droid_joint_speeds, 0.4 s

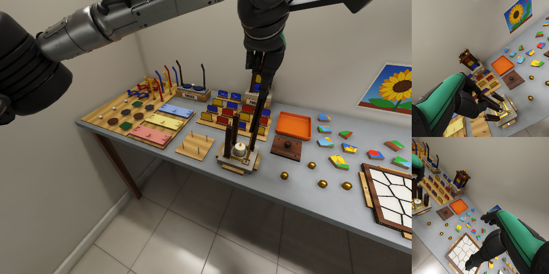R joints 128 80 -66 109 -87 105 -151, 408 -364 418, 1 0 -100, 100 -1 1, 96, tips 15 -12 123, 21 106 124, 4 106 125, -13 107 122, -28 104 102. L joints 112 20 -79 96 71 -84 59, 522 -62 283, 2 -2 -100, -95 30 -2, 4, tips 16 -34 124, 15 -60 126, 6 -45 62, -10 -43 56, -22 -42 51. Torso joints 207. Base. Head 9 33. Camera 162 13 460, 72 13 -68, 15 -99 -3

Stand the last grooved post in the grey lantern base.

[0.00, 0.00, 0.00, 0.00, 0.00, 0.00, 0.00, 0.00, 0.000, 0.000, 0.000, 0.000, 0.000, 0.000, 0.000, 0.000, 0.000, 0.000, 0.000, 0.000, 0.000, 0.000, 0.000, -0.07, 0.09, -0.01, 0.12, -0.06, 0.08, 0.06, 1.00, 0.000, 0.000, 0.000, 0.000, 0.000, 0.000, 0.000, 0.000, 0.000, 0.000, 0.000, 0.000, 0.000, 0.000, 0.000, 0.000, 0.000, 0.000, 0.000, 0.00, 0.00]
